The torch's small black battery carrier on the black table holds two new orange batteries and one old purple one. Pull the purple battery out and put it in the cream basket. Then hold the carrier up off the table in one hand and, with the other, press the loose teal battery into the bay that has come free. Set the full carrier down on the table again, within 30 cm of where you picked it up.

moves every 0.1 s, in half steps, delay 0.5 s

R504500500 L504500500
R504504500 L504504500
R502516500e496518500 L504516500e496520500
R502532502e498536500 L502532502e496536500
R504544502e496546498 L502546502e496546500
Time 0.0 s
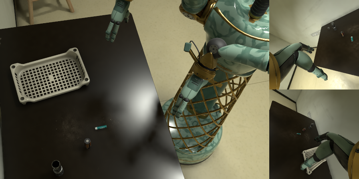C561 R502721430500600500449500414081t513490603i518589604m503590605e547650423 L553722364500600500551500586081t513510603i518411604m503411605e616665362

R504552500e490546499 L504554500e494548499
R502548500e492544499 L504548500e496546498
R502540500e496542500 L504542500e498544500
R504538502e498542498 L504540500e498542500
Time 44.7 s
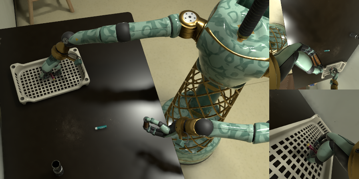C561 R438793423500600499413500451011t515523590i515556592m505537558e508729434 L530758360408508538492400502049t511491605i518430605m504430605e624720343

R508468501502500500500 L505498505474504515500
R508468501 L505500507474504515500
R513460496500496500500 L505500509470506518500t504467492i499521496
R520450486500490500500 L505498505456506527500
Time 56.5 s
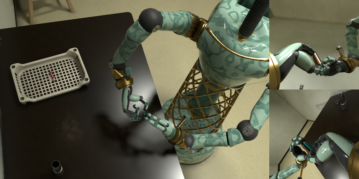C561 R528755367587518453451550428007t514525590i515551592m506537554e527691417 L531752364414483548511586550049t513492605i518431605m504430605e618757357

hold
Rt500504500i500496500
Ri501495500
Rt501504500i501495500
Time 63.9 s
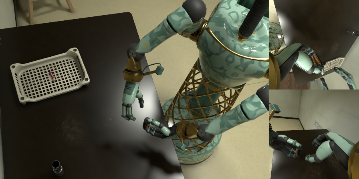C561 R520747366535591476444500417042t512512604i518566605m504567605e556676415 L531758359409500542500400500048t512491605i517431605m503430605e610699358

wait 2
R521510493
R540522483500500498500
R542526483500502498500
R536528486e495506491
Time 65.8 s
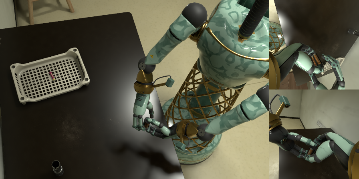C561 R530756360535590476443500418040t512513605i518566605m504566605e556677412 L531758360409500542500400499048t513491605i517431605m503430605e610699358

Rt501512496i500493498m500497499
Ri499492498m500496499
hold
Ri499491498
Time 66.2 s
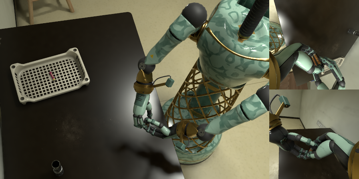C561 R529756360535590476443500418018t512524605i518555606m503555605e556677412 L531758360409500542500400499048t514492605i517431605m503430605e610699358

Lt501467491
hold
hold
Ri500492497
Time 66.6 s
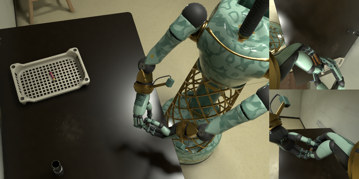C561 R530756360535590476443500418016t513526604i518554605m503555604e556677412 L531758360409500542500400499048t514492605i517431605m503430605e610699358

Lt501468492
hold
hold
Lt501469493i500520496
hold
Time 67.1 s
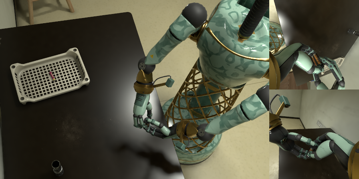C561 R530756360535590476443500418016t512526604i517554605m503555604e556677412 L531758360409500542500400499048t514491604i517431605m503430605e610699358

hold
hold
Lt501470494i499519497
hold
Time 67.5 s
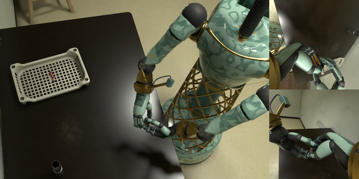C561 R530756360535590476443500418016t512526604i518553605m503555604e556677412 L531758360409500542500400499048t513492604i517431605m503430605e610699358

hold
hold
Lt501468493
hold
Rt502511497
Lt502467492i500520496
hold
Ri499493498
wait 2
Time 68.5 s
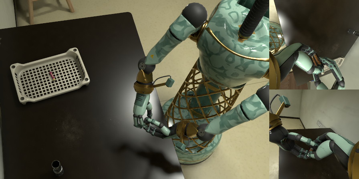C561 R530756360535590476443500418016t512526604i518553605m503554604e556677412 L531758360409500542500400499049t513492604i517431605m503430605e610699358

hold
hold
hold
hold
hold
Rt501511497
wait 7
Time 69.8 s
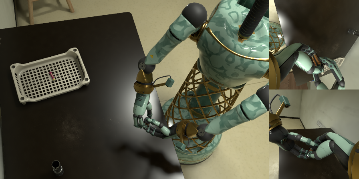C561 R530756360535590476443500418016t512525604i517553605m503554604e556677412 L531758360409500542500400499049t513492604i518431605m504430605e610699358

hold
hold
hold
hold
hold
Lt502468493i499519497
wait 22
Lt502470494i500518497
Lt501486499i500508499m500505499
Lt500501500i500499500m500499500
Lt500502500i500498500m500498500
Lt500502500i500497500m500497500
Lt500503500i500496500m500496500
Lt500509499i500491500m500491500
Rt501511497i500492498 Lt500509500
Lt500505500
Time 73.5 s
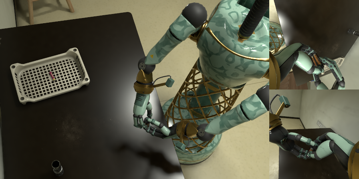C561 R529756360535590476443500418016t512526604i517553605m503554604e556677412 L531758360409500542500400499051t513493605i518430605m503430605e610699358

hold
Lt500499500
hold
hold
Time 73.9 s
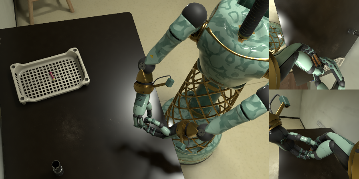C561 R529756360535590476443500418016t512526604i517553605m503554604e556677412 L531758360409500542500400499061t513498604i518424605m503424605e610699358

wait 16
Ri499492497
hold
Rt502511497
hold
hold
hold
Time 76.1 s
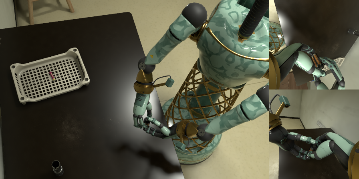C561 R529756360535590476443500418016t512526604i518553605m503554604e556677412 L531758360409500542500400499070t513502604i518419605m503419605e610699358

hold
hold
hold
hold
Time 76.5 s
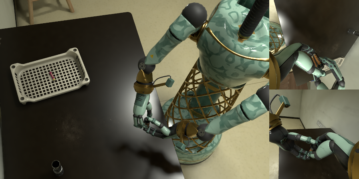C561 R529756360535590476443500418016t512525604i517553605m503554604e556677412 L531758360409500542500400499070t513502604i518419605m503419605e610699358

Rt501511497
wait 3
R478500511 L508500499
R455504519500502500500 L514500498
R439524507498518502500 L519500496
R435544488498532504500 L521500495
R450568478499534506500 L525500491
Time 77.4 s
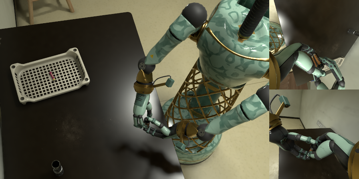C561 R529756360535590476443500418016t512525604i517553605m503554604e556677412 L531758360409500542500400499070t513502604i518419605m503419605e610699358

R471584476499530506500 L528500489
R490582487500518504500 L530500490
R500568498t502511497e495562455 L529500492
R504546502 L527498493
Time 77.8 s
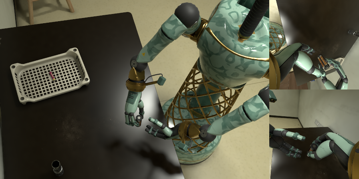C561 R521758362534590474439500421016t512525604i517553605m503554604e550679412 L533758359409500542500400499070t513502604i518419605m503419605e612698357

R504526502 L523500495
R502516502 L519500494
R502514502 L517500494
R502514500 L515500496
